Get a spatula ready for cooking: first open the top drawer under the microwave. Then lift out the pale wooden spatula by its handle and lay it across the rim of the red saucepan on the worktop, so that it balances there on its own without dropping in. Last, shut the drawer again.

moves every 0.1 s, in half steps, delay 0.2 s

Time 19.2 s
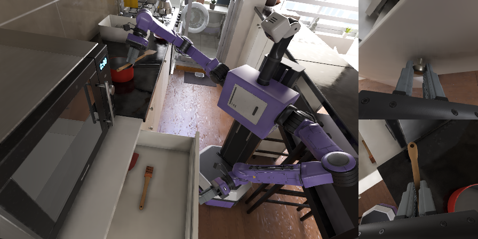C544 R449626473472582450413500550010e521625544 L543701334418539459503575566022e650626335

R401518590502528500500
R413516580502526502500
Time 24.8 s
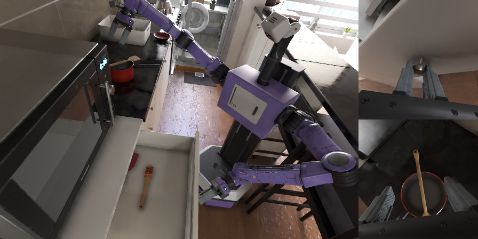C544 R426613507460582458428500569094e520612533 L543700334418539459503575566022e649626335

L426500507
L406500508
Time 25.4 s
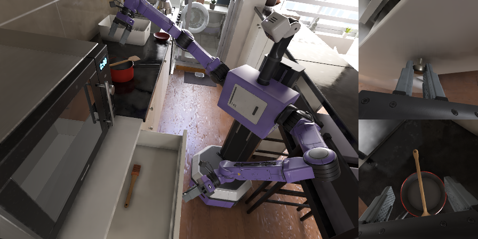C544 R426613507460582458428500569094e520612533 L524700335418540459503575566022e634626338

L382502508
L382502508
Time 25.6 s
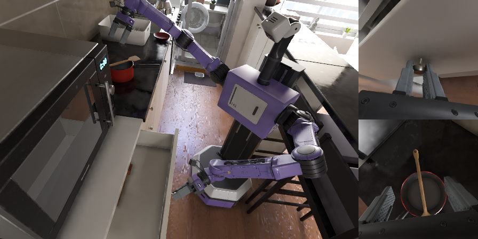C544 R426613507460582458428500569094e520612533 L514700336418540459503575566022e625627341

L382502508
L384504508
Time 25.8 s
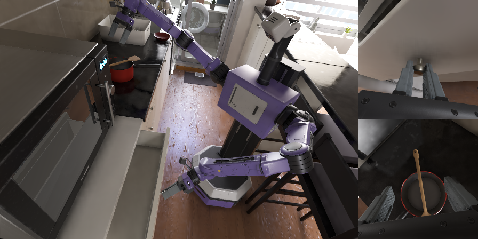C544 R426613507460582458428500569094e520612533 L503700337418540459503575566022e617630345

L390504507498500500500
L402504505
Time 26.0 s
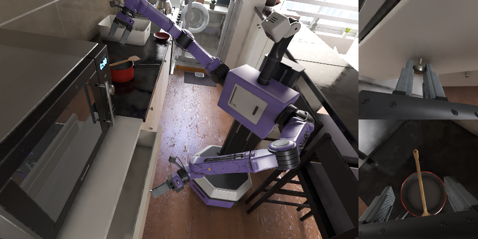C544 R426613507460582458428500569094e520612533 L492700338418540459504575567022e609633350

L420504504
L438504502
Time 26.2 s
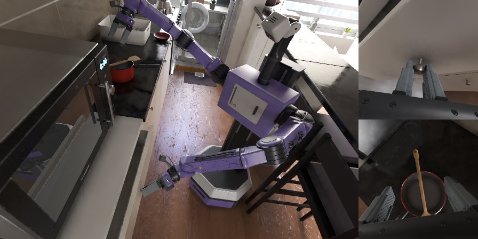C544 R426613507460582458428500569094e520612533 L480700339418541460504574567022e599639360

L456504501
L467504499
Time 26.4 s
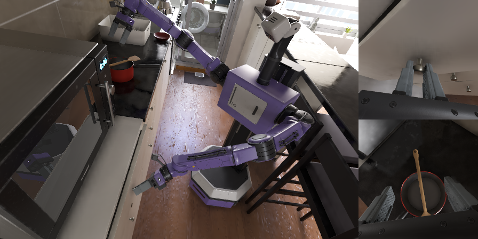C544 R426613507460582458428500569094e520612533 L475700340418541460504574567022e596641363

L478504499
L482504499
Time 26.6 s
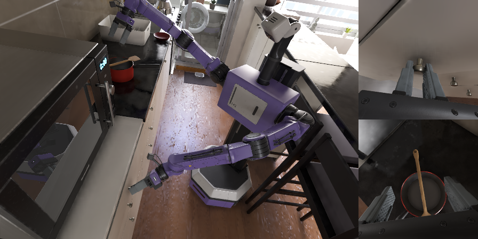C544 R426613507460582458428500569094e520612533 L471700340418541460504574567022e593645367

L486504498
L488504498
